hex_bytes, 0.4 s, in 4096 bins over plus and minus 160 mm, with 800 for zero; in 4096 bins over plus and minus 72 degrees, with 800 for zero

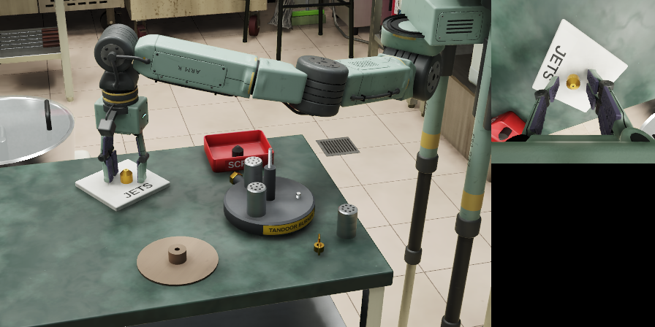R -221 769 1332, 0 100 0, -97 0 23, 48. Base. Camera 803, 0 49 87, 100 0 0

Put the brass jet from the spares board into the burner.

800800800800800800EE6800800800
